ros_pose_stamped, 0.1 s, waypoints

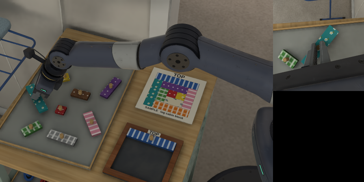R 829 -199 52, 51 -7 -86, -13 -99 0, 10. Base. Camera 542 641 1060, -2 -64 -77, -100 2 1
pose: {position: {x: 0.8291, y: -0.1990, z: 0.0522}, orientation: {x: 0.962, y: -0.065, z: 0.265, w: 0.019}}
gripper: {position: 0.0097}
base: {forward: 0.0000, left: 0.0000, turn_left: 0.000}

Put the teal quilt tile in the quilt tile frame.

pose: {position: {x: 0.8121, y: -0.1863, z: 0.0716}, orientation: {x: 0.962, y: -0.064, z: 0.264, w: 0.019}}
gripper: {position: 0.0000}
base: {forward: 0.0003, left: -0.0003, turn_left: 0.000}
